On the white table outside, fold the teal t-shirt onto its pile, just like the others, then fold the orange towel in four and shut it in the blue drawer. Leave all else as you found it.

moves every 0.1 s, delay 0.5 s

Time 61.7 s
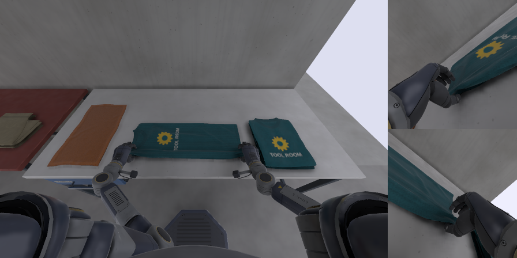C552 R566662335500587550500450587037t515521624i521573626m504573625r487573622l472575609e613600232 L415662336500587550499550413038t515480624i521427625m504427625r488427622l472425609e469630238 E500552

hold
R499499498
hold
hold
hold
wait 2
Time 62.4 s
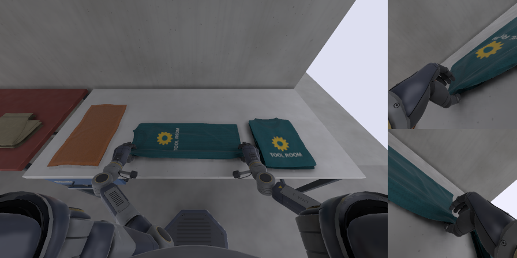C552 R566662335500587549500451587037t515521625i521572625m504573625r487573622l473575609e614599232 L415662335500587550499550413037t515479624i521427625m504427625r488427622l472425609e470629238 E500552

R499499500
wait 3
R499498496 L499497495499500500500
R499496492499500500500 L499495492
R500494491 L500495491499500500500
R500494492499500500500 L500495491
R500495492 L500496492499500499500
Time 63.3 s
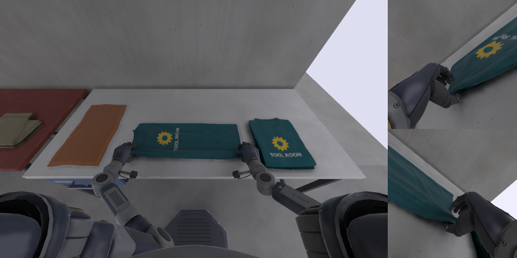C552 R566662335500587549500451587037t515521625i521572625m504573625r487573622l473575609e614599232 L415662335500587550499550413037t515479624i521427625m504427625r488427622l472425609e470629238 E500552

R499495491499500500500e504493499 L500496492498500499500
R499495491e506490502 L499495491
R500493492498500500500e508487505 L499493492498501500500
R500486493495500500500e512479512 L499487493495501500500
R499478494492500500500 L500479494492500500500
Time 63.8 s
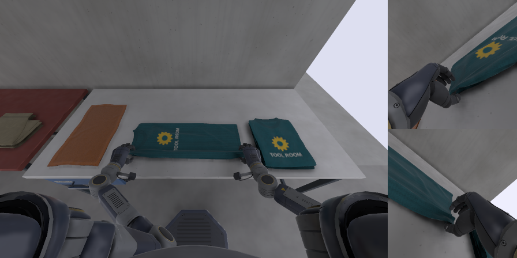C552 R566660332500588548500452588037t515521625i521572625m504573625r487573622l473575609e615597231 L415660332499587549499549413037t515479624i521427625m504427625r488427622l472425609e472629238 E500552

R499475494490500500500 L500475494490500500500
R499475494489500500500 L499475494490500500500
R499475494490500500500 L499475494490500500500
R499475493490500500500 L499476494490500500500
R500476493490500500500 L499476493490500500500
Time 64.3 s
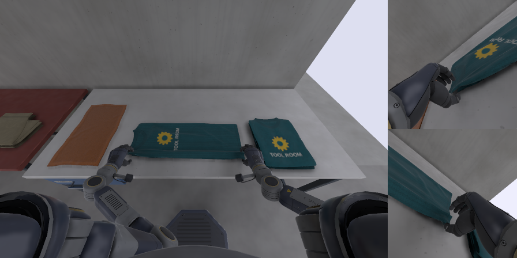C552 R566656327500590544500456590037t515521625i521572625m504573625r487573622l473575609e619590233 L415656328500590544499544410037t515479624i521427625m504427625r488427622l472425609e473628238 E500552

R499478494490500500500 L499477494491500499500
R498486496 L499486496494500499500
R499495498 L500496498498500500500
hold
hold
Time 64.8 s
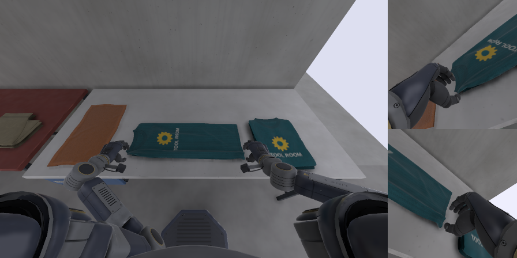C552 R566643323500597526500474597037t515521625i521572625m504573625r487573622l473575609e626568245 L415643324500597526499526403037t515479624i521427625m504427625r488427622l472425609e461631237 E500552

hold
hold
hold
R499499499 L498501499
hold
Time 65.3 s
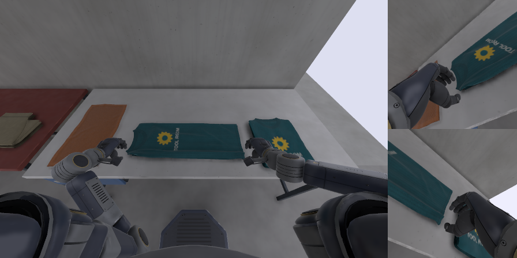C552 R566637322500598517500483598037t515521625i521573625m504573625r487573622l473575609e627555250 L415637322500599517499517401037t515479624i521427625m504427625r488427622l472425609e451633238 E500552

hold
hold
B500499502
B499495509
B497490518
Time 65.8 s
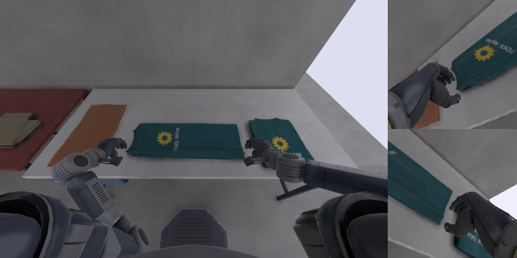C552 R566637322500598517500483598037t515521625i521573625m504573625r487573622l473575609e627555250 L415637322500599517499517401037t515479624i521427625m504427625r488427622l472425609e451633238 E500552

B496485528
R502500498500500500500 B495480537
R501500499 B494475545
B493471552
B492467559
B492464565
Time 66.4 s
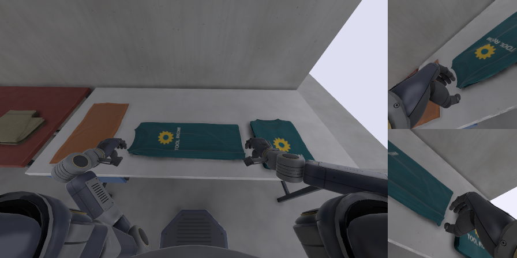C552 R566636322500598517500483598037t515521625i521573625m504573625r487573622l473575609e627555250 L415637322500599517499517401037t515479624i521427625m504427625r488427622l472425609e452633237 E500552

B492462570
B492460574
B491458577
B491457579
B491456579
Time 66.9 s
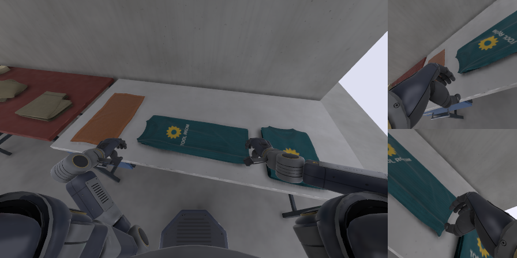C552 R566637322500599517500483599037t515521625i521573625m504573625r487573622l473575609e627555250 L415637322500599517499517401037t515479624i521427625m504427625r488427622l472425609e452633238 E500552

B491457578
B491458576
B492460573
L499500500 B492462569
B492465564
